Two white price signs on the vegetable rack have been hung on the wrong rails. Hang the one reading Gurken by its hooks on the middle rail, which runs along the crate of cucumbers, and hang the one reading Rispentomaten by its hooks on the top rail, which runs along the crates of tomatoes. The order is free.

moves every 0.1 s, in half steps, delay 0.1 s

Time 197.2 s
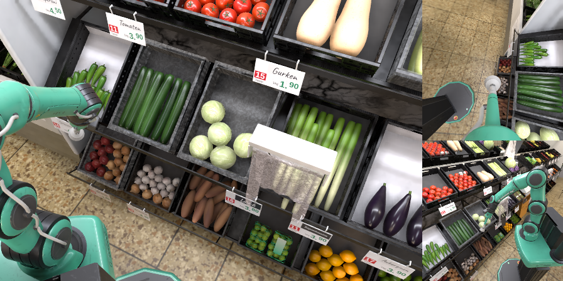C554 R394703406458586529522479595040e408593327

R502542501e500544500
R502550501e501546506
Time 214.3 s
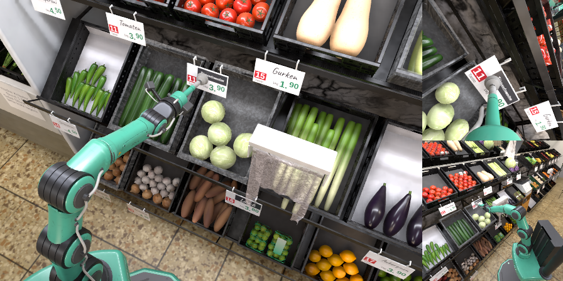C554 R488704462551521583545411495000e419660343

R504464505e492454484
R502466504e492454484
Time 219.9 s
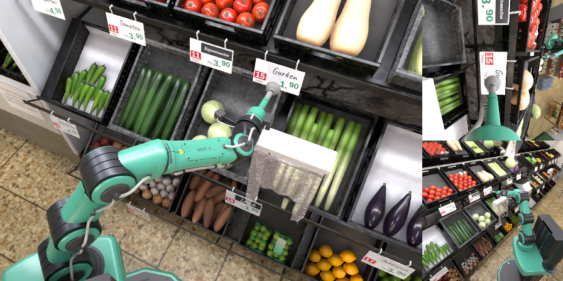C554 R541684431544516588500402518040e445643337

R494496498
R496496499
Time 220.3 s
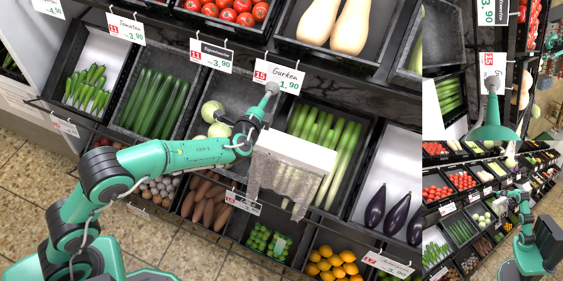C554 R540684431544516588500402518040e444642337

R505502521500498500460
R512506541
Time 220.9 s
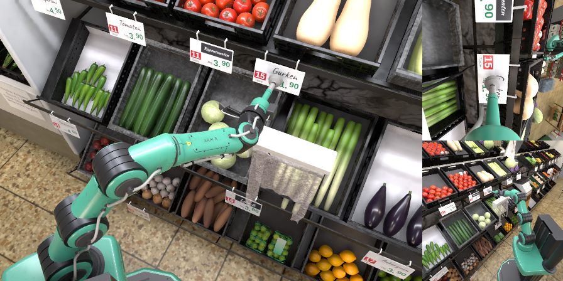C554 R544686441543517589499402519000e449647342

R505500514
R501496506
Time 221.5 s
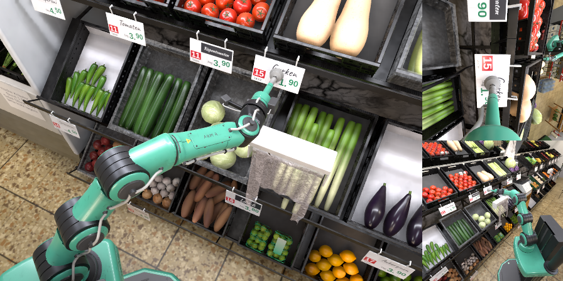C554 R545682443542517589499402519000e451650345

R484474464
R474484447
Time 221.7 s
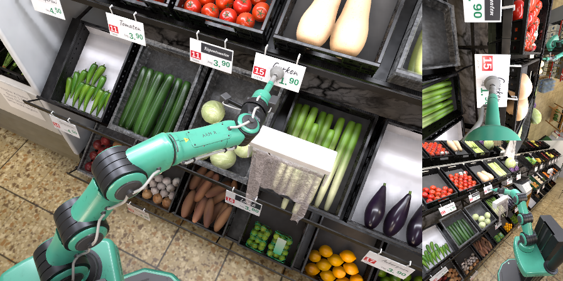C554 R544678441543517589500402519000e450649344

R476494448
R484498464
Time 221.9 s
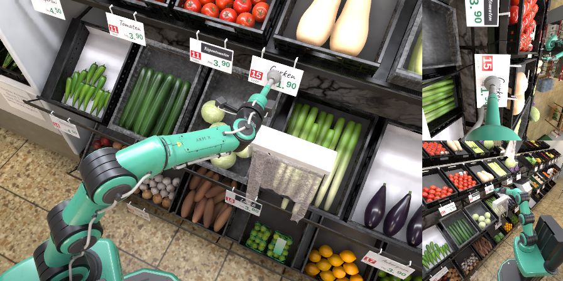C554 R540677434543517589500402519000e447644340

R493500485
R500502497
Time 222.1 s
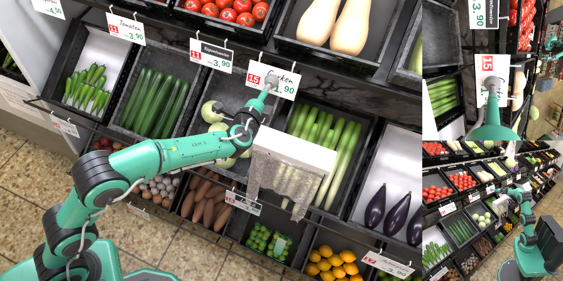C554 R538677431543517589500402519000e444642337

hold
hold
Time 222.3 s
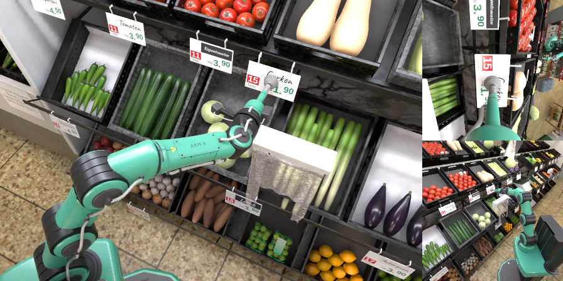C554 R538677430543518589500402520000e444642337

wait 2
R505500506
R508502506
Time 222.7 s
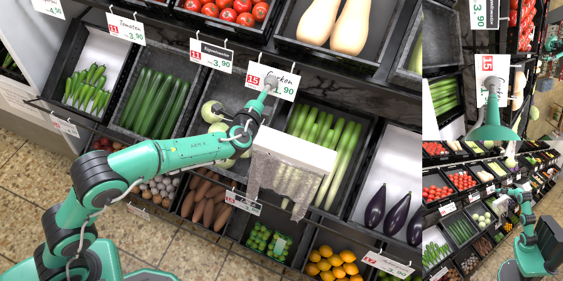C554 R538677430543518589500402520000e444642337

R508502506
hold
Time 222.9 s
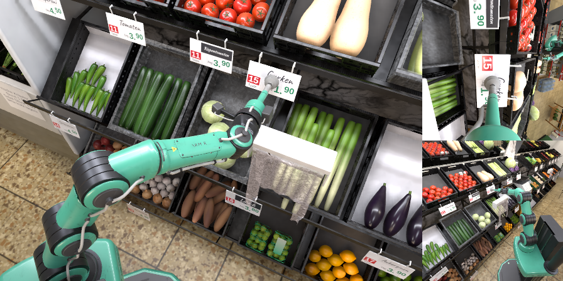C554 R539677431543518589500402520000e444642337

hold
hold
R484514506496500502500
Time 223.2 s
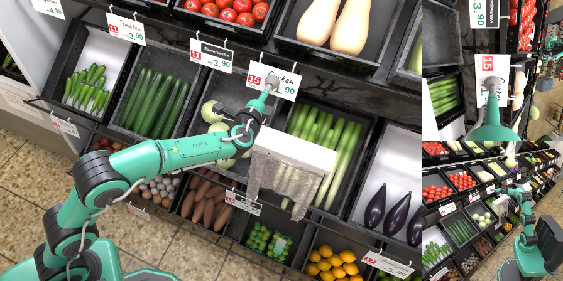C554 R539677431543518589500402520000e444642337

R461528506490500503500
R435542508485502507500
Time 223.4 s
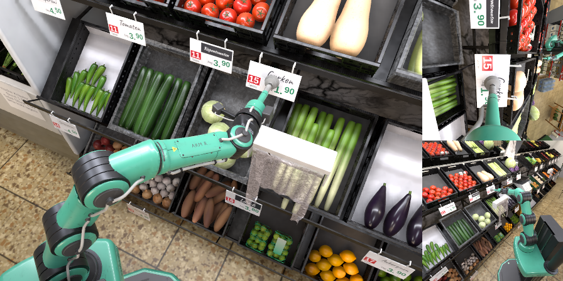C554 R538678431542519589500402520000e444642337

R420550509483502510500
R414560507481502509500
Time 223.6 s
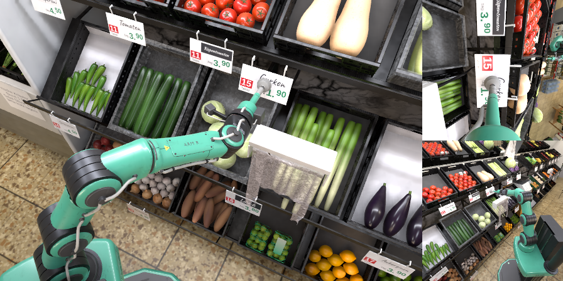C554 R532682431543523587502403525000e439639336

R413564504481500509500
R413568501484500508500
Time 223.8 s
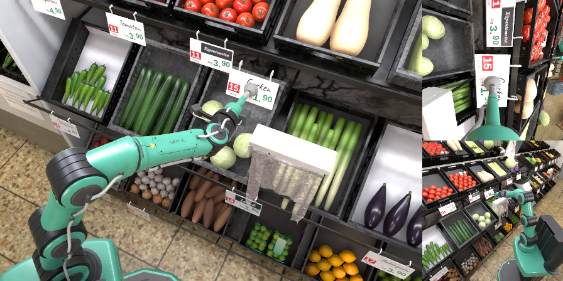C554 R522687432543530585506405531000e434636335

R414566500484500508500
R414568500484500508500
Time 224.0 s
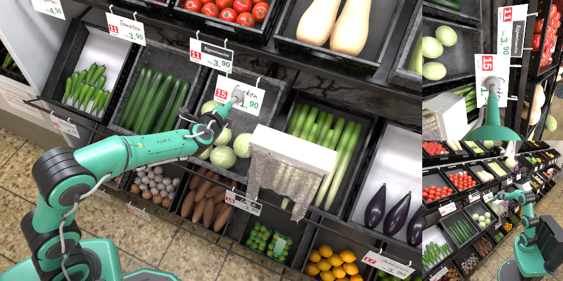C554 R513694432542536583508407536000e429635334

R416568501485498507500
R417570499488498506500
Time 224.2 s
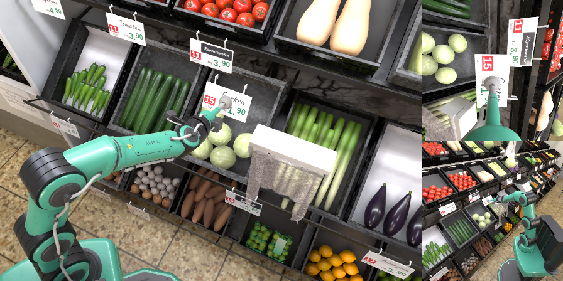C554 R504701431541542581511410541000e425633333

R418572498488498506500
R418572498489498505500
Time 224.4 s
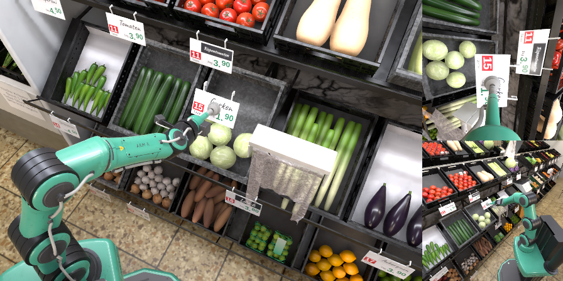C554 R495708431540546579513412545000e422633333

R418574498491498506500
R418576498492498504500
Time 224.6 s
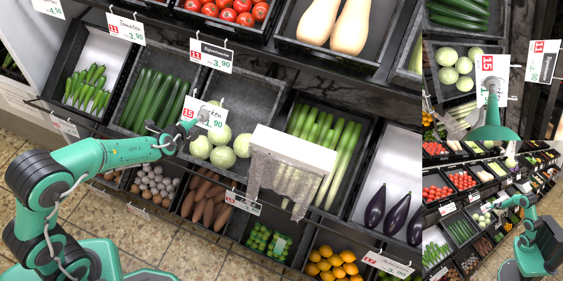C554 R486715430539550577514414549000e419633333

R420576499492498504500
R420576499e480504503
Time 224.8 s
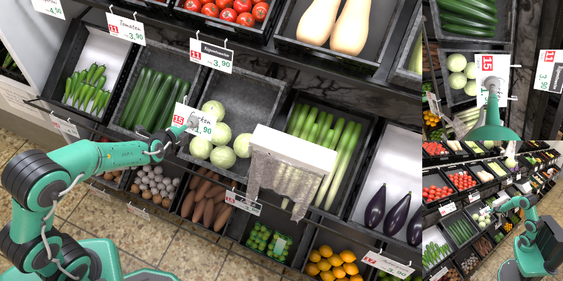C554 R477723430537553576515416551000e418634333

R421576500495498504500e486506512
R424578499e489508522
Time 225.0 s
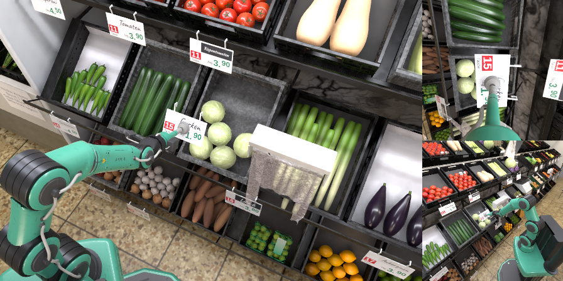C554 R469731429536555575516417553000e416636334

R424580499
R426580501500498500500
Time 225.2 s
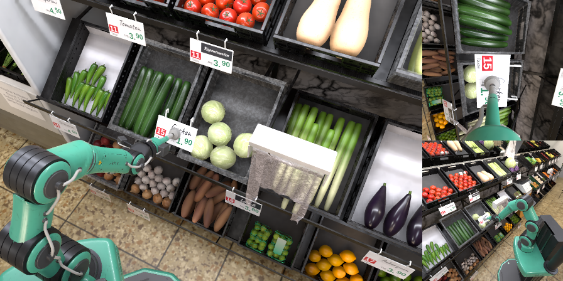C554 R460739429536557574516418555000e416637338

R424582502
R427582506503498500500
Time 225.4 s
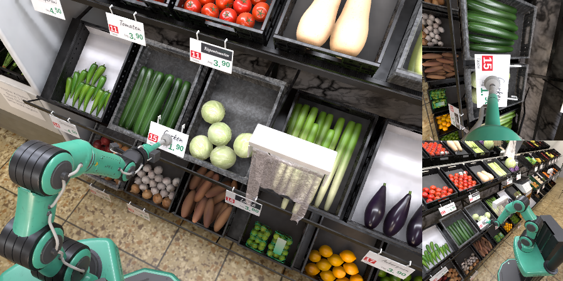C554 R453747429536557574516418555000e415640343

R427584509506498499500
R427584512508498499500
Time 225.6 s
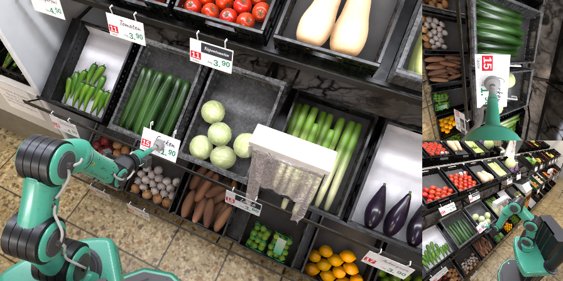C554 R445756429535556575515418555000e414644351

R429584513510498497500
R432586515511498495500
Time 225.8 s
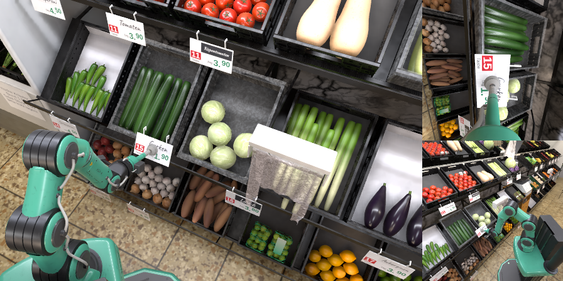C554 R437764430536554576515416553000e411651359

R434588519514500495500
R434588524516500494500
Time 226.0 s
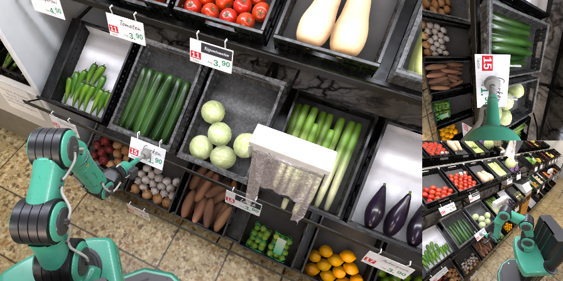C554 R430773431536551578513414550000e406660367

R436588528519500491500
R441588531521500491500
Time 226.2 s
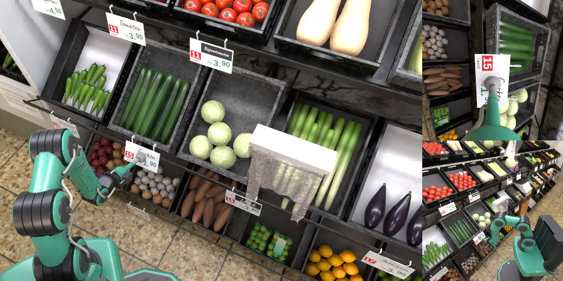C554 R423782434538546581511411545000e399672374

R444590536524502490500
R449586540525502489500
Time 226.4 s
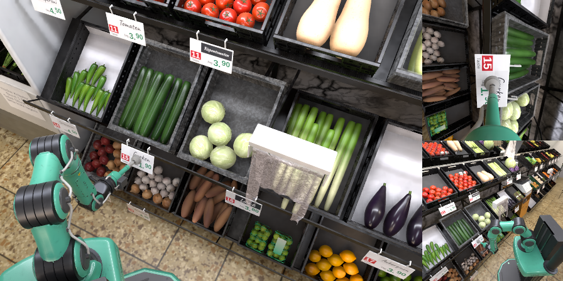C554 R417791437540538584508408538000e391686378

R456578540527502487500
R468562534521502491500
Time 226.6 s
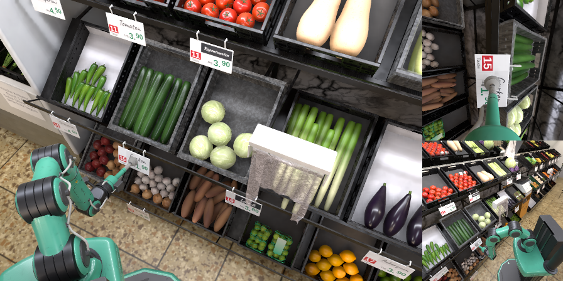C554 R411800441542528586504404529000e384701380

R480544525515500493500
R491520516507500497500
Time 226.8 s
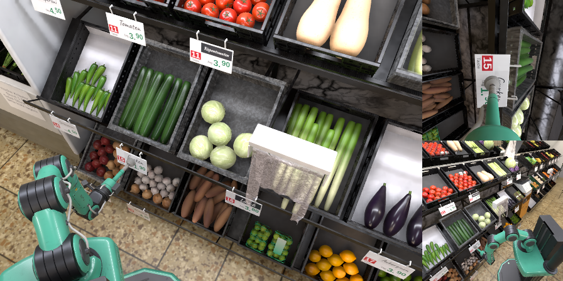C554 R408807444544519588500402521000e381715379

hold
hold
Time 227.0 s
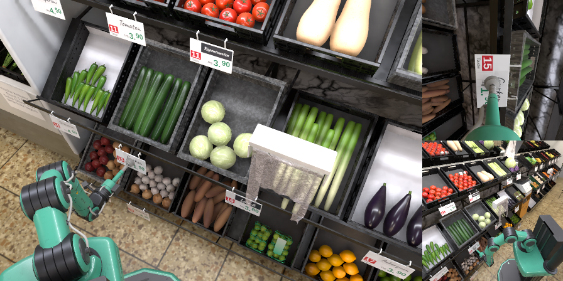C554 R407809446545515588498402518000e380720379

R500502503
R501502506
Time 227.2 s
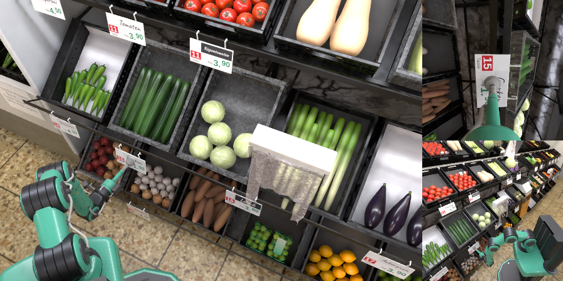C554 R407809446545516588499402518000e380720379

R509502519501498498500
R515502531500498497500
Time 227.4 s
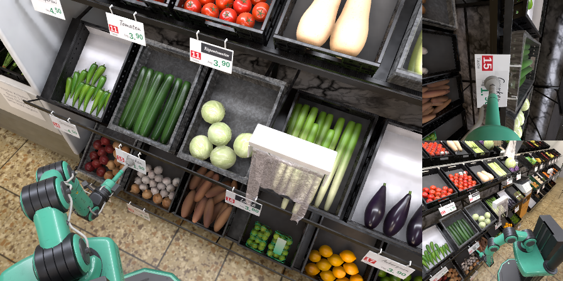C554 R406809446545516588499402518000e380720379

R517502534
R515502531
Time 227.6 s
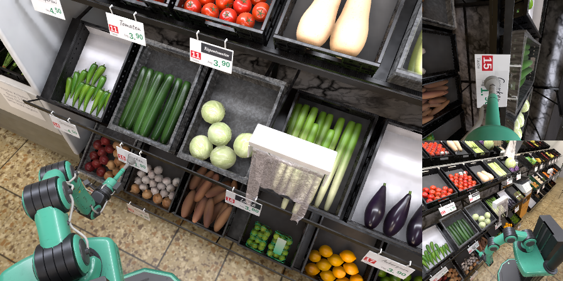C554 R408809449544515588498402518000e382720380

R512506524
R508512516
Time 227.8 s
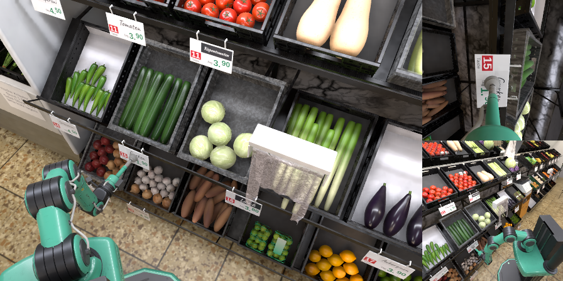C554 R410810452544515588497402518000e384721381

R504518508
R503522507
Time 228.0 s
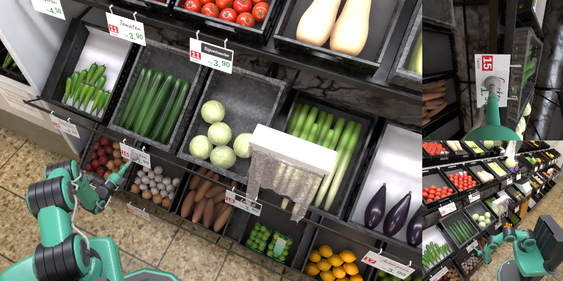C554 R410811453544515589497402518000e385722381

R502526504
R502524504
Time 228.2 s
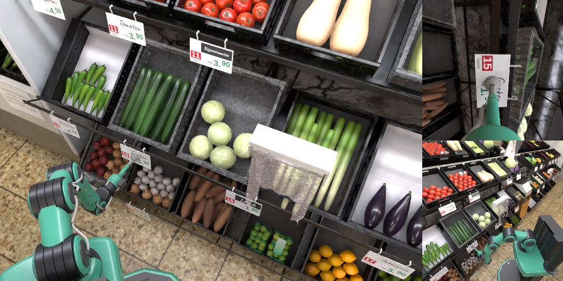C554 R410813453544515589497402518000e385724381

hold
R500506503
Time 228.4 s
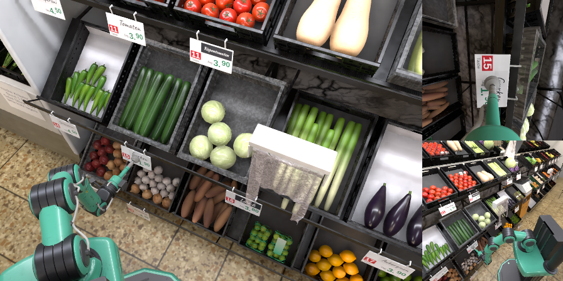C554 R410815453544515589497402518000e385727380

R500506503497500500500
hold
R500506503497500500530
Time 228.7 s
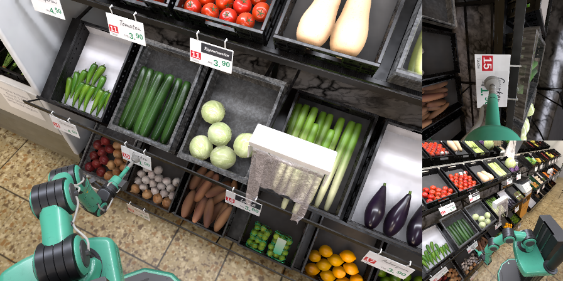C554 R410815454544514589497402517000e385727380

hold
hold
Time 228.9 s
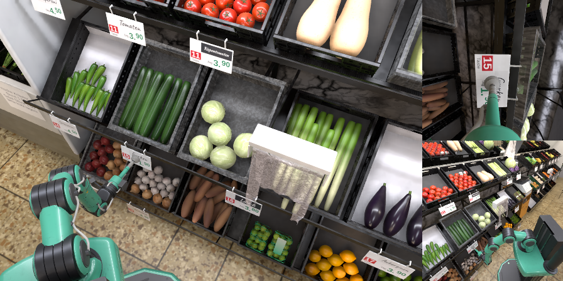C554 R410815454544514589498402517000e385727380

hold
R499498494
